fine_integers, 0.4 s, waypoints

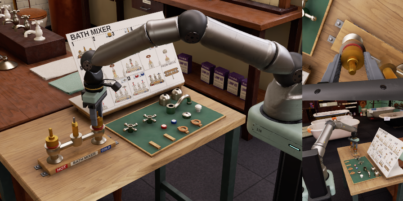R 532 -438 935, 0 0 -100, 82 58 0, 40. Base. Camera 1186 677 1680, -56 -69 -47, -77 64 -1
53189,-43799,93515,-14471,-27881,-61,3955,0,0,0

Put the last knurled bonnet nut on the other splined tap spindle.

53286,-43748,93502,-25130,-18857,-36,2954,14,-7,3
